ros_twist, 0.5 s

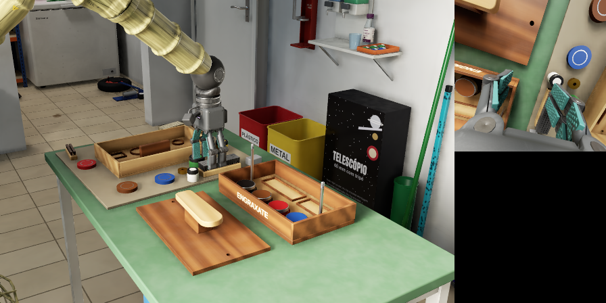R 781 -327 93, 0 -1 -100, -13 99 -1, 74. Camera 290 -1533 633, 38 85 -37, 91 -41 0

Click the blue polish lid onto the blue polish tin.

twist: {linear: {x: -0.159, y: 0.146, z: -0.034}, angular: {x: -0.01, y: 0.00, z: 0.03}}
gripper: {position: 0.074}
